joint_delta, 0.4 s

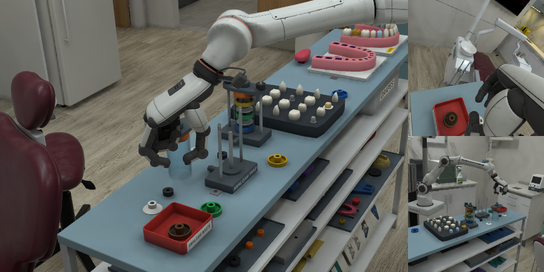R joints -15 32 67 -7 52 -20, 788 237 167, -2 5 -100, 95 32 0, 11, tips 24 43 155, 25 90 157, 9 62 104, -14 58 89, -31 57 80. Torso joints 482. Base. Camera 558 1311 802, 14 -88 -46, -99 -13 -5

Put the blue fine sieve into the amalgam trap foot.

R559394619527495457500t500500499i500500500m500500502r500500503l500500503 B500500500
